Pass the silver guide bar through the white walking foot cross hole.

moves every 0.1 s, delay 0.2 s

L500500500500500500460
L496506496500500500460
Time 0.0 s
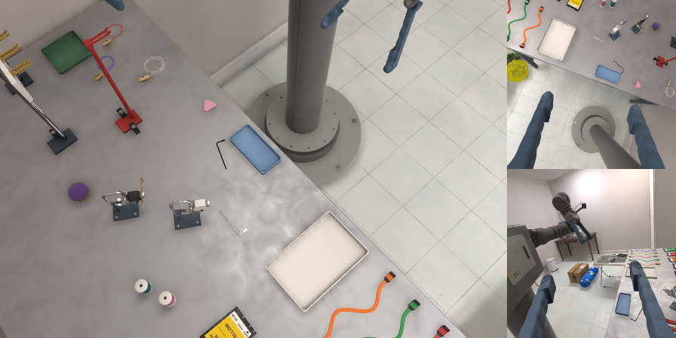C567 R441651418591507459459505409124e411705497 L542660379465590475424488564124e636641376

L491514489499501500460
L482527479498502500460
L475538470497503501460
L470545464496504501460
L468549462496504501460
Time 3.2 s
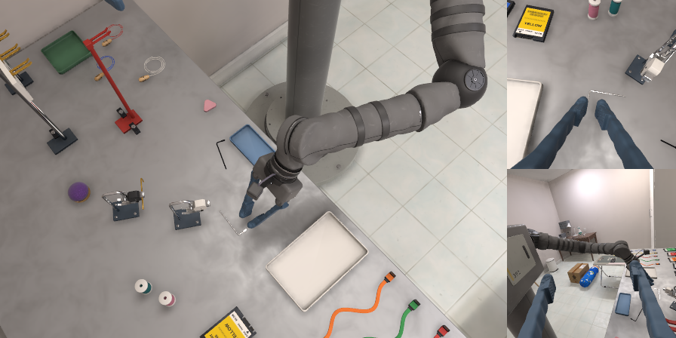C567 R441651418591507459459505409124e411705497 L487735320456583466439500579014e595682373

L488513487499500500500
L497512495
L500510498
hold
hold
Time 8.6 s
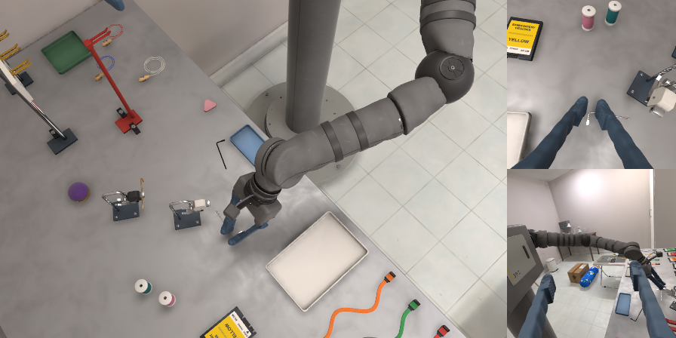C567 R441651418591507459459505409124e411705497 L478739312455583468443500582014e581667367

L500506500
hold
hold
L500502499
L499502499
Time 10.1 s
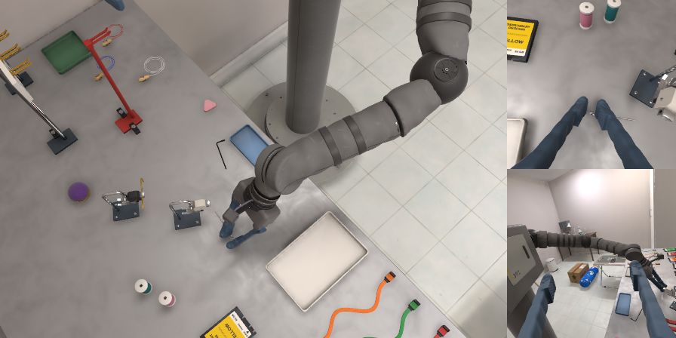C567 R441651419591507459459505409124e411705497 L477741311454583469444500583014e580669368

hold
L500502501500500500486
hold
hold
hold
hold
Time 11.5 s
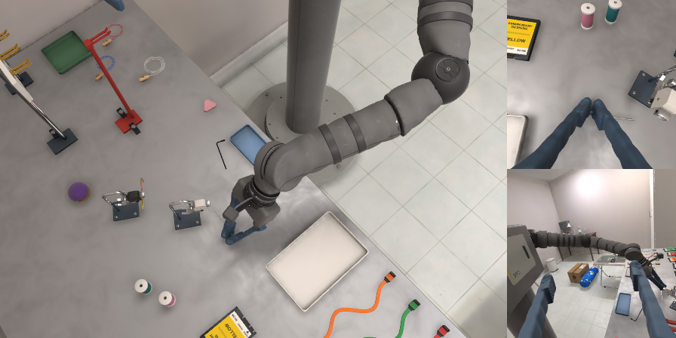C567 R441651418591507459459505409124e411705497 L477739312455583468441500581002e580668367

L504494516506477498500
L504495517507476498500
L503496519507476498500
L503497519507476498500
L503497519506476498500
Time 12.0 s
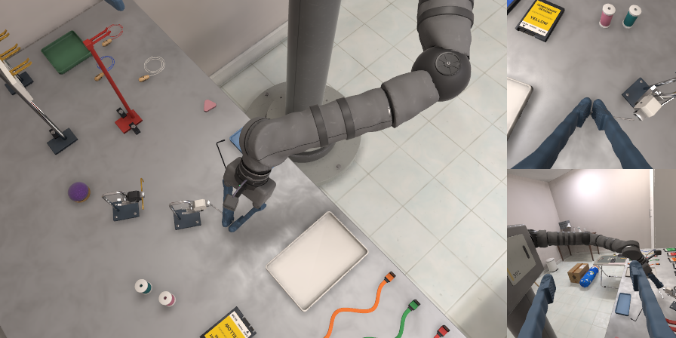C567 R441651418591507459459505409124e411705497 L478734318468587463420496560002e578664366

L503497519507476498500
L502497519507476498500e481487500
L502497518507477498500e479483500
L501497517507477498500
L502497516507477498500
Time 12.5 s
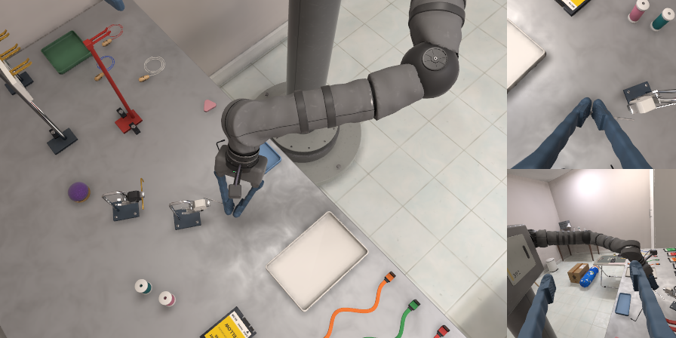C567 R441651418591507459459505409124e411705497 L480733326483592463404494528002e572661367

L501497517507476498500
L500497517506476498500
L500497517506476498500
L499497516506477498500
L498497516507477498500
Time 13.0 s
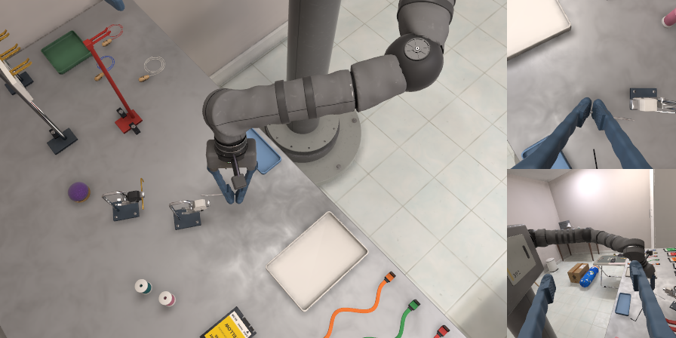C567 R441651418591507459459505409124e411705497 L481732333498595469400496493002e564657368

L496496516507477500500
L494496516506476502500
L493496515504476503500
L491497515504476504500
L489497515504477505500
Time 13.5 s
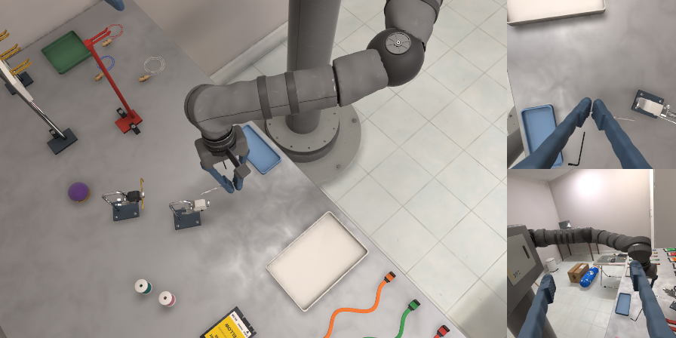C567 R441651418591507459459505409124e411705497 L480730340508597479408499460002e556656370

L489497514504477506500
L488497514503477506500
L488496514503477506500e495500502
L487496514503477505500e495499502
L487496514504476505500
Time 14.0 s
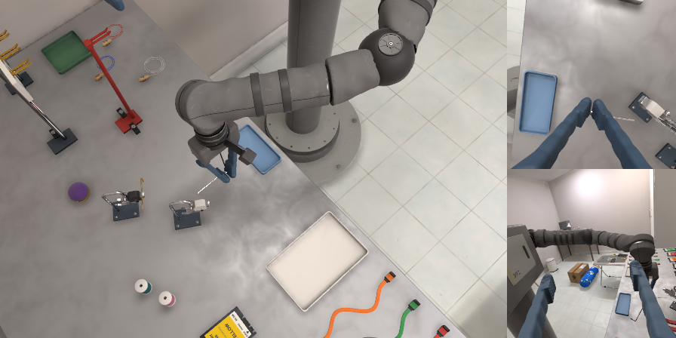C567 R441651418591507459459505409124e411705497 L476729346507599488428496431002e553658371

L488496514504476506500
L488496514504476506500
L488496513504477506500
L488497513504477506500
L489497511504477506500
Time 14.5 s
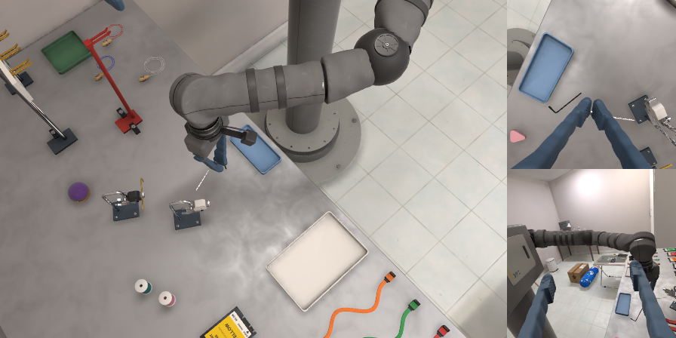C567 R441651418591507459459505409124e411705497 L471728352503600494453496412002e552659372

L490497509503476505500
L491498506503476506500
L491498504502477506500
L495498497500477506500
L498499491499478506500
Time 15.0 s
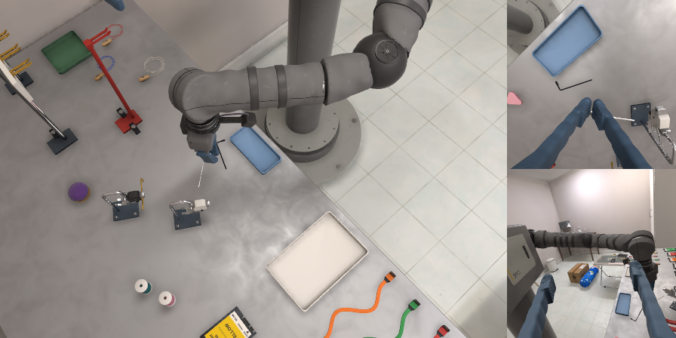C567 R441651418591507459459505409124e411705497 L467726357495600499489499401002e552663373

L501499487499484504500
L502500488
L502500491
L501500494
hold
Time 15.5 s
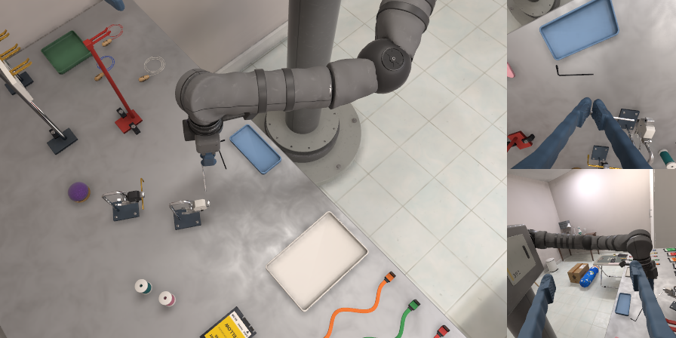C567 R441651418591507459459505409124e411705497 L466726354488599497516499401002e555667373

hold
hold
hold
L501501497500499500500
L502501494
L502501493
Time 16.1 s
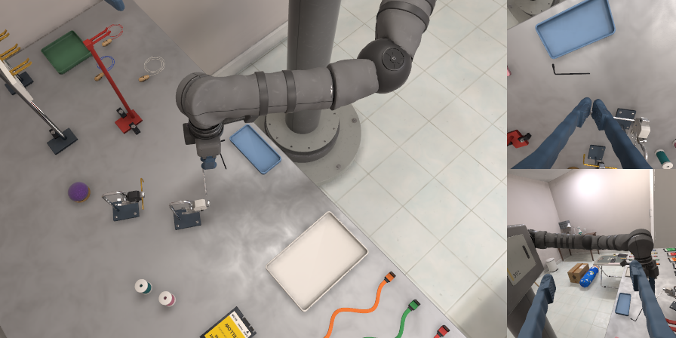C567 R441651418591507459459505409124e411705497 L466726353488599497516499401002e555666373

L502500493
L501500495
L501500495
L501500496
L501500496
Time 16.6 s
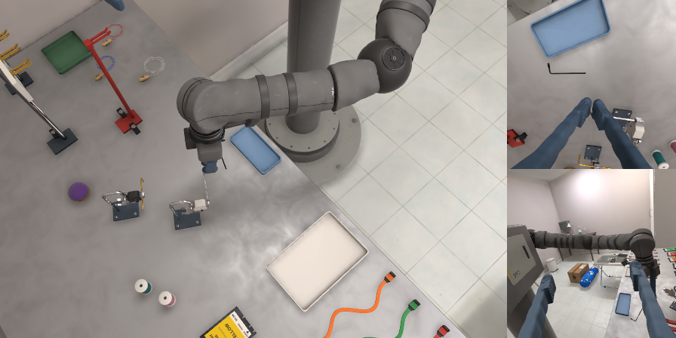C567 R441651418591507459459505409124e411705497 L466726350488599497517499401002e555666373

hold
hold
hold
L501500497
L502500493
L503500488
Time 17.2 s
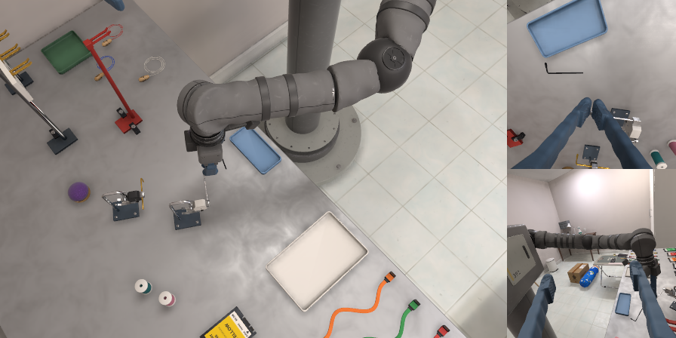C567 R441651418591507459459505409124e411705497 L467726349488599497517499401002e555666373

L503500485
L504500484
L504500484
L504500484
L503500485
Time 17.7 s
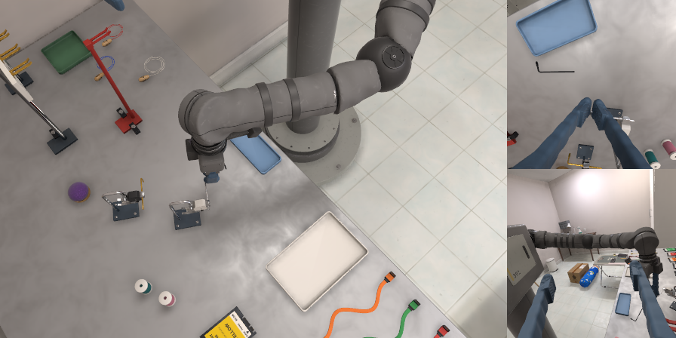C567 R441651418591507459459505409124e411705497 L468726344488599497517499401002e554665373

L503500487
L502500490
L501500494
hold
hold
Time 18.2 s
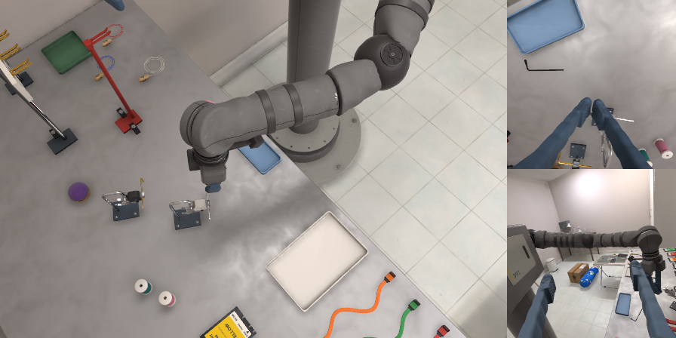C567 R441651418591507459459505409124e411705497 L469726338488599497517499401002e553663373

hold
L500500500500500500510
L500500500500500500508
hold
hold
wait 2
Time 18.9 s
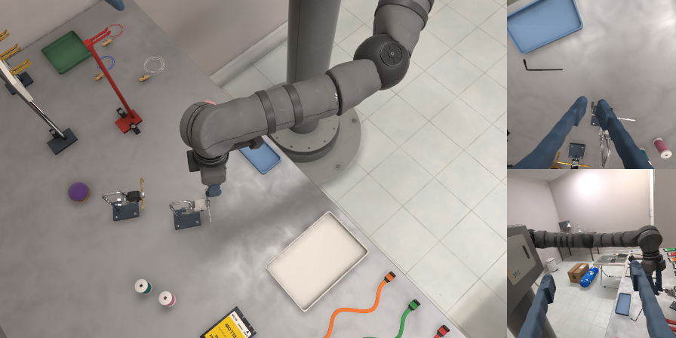C567 R441651419591507459459505409124e411705497 L469726338488599497517499401015e553663373

L501495500
L501485501
L501473504
L500462510
L499457517
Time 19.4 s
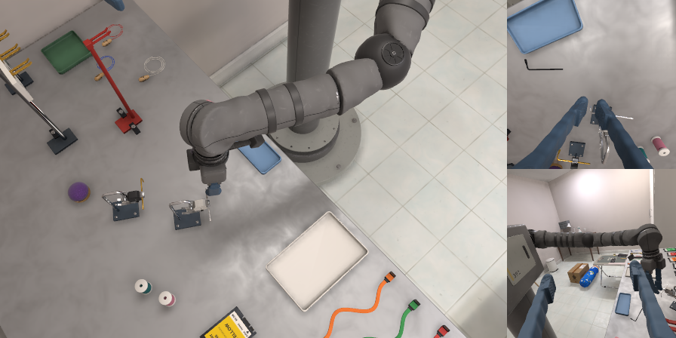C567 R441651418591507459459505409124e411705497 L469723338488599497517499401014e553662372

L498458522
L497465522
L497473519
L498482514
L499490508
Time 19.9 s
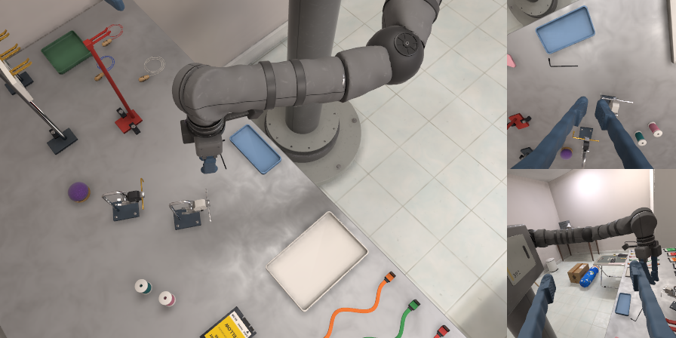C567 R441651418591507459459505409124e411705497 L468707345488599496517499401014e556655370

hold
hold
hold
hold
hold
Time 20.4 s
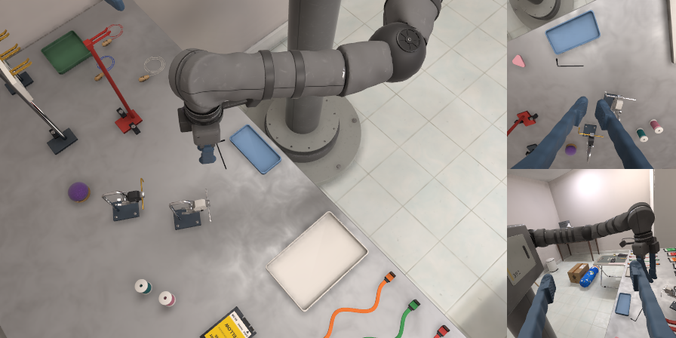C567 R441651418591507459459505409124e411705497 L468704348488599497517499401014e556652369

hold
hold
hold
hold
hold
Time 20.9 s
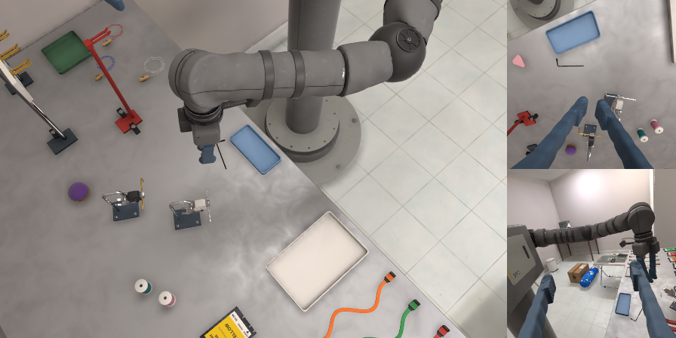C567 R441651418591507459459505409124e411705497 L468704348488599497517499401014e556652369

done
